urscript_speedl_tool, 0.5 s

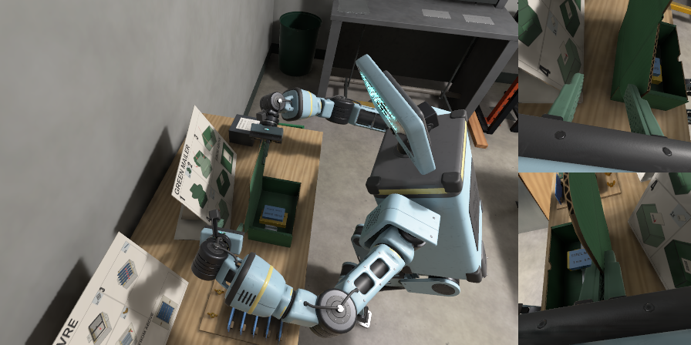R 26 781 729, -17 57 -81, -98 0 21, 2. L -66 811 489, 17 57 80, 98 0 -20, 50. Base. Camera 1833, 2 76 65, 100 -2 0

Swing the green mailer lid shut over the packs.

speedl(in_tool([0.000, 0.000, 0.000, 0.00, 0.00, 0.00]), a=5) # right
rq_move(254) # right
speedl(in_tool([0.031, 0.088, 0.045, 0.00, 0.00, 0.00]), a=5) # left
rq_move(138) # left
set_base([0.000, 0.000, 0.000])
